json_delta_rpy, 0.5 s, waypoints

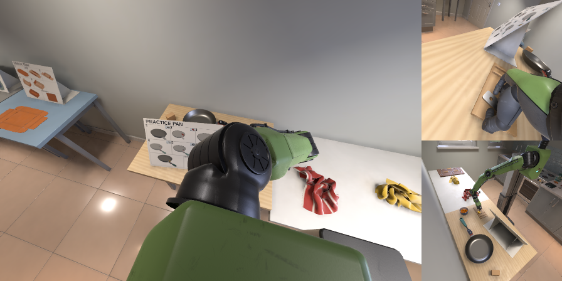R -110 -491 3, 3 7 -100, 100 -2 3, 21, tips 17 22 106, 17 72 108, 6 43 74, -10 41 66. Base. Head -74 56. Camera 69 -67 805, 15 -55 -82, -96 -27 0

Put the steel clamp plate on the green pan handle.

{"arm": {"position": {"x": 0.7, "y": -0.8, "z": -2.2}, "rotation": {"roll": 0.3, "pitch": 0.3, "yaw": -0.2}, "grip": 0.15, "thumb": {"thumb_x": 0.8, "thumb_y": 4.2, "thumb_z": 1.1}, "index": {"index_x": -0.1, "index_y": -4.9, "index_z": 0.0}, "middle": {"middle_x": 0.0, "middle_y": 0.0, "middle_z": 0.1}, "ring": {"ring_x": 0.0, "ring_y": 0.0, "ring_z": 0.1}}, "base": {"forward": 0.1, "left": 0.0, "turn_left": 0.0}}
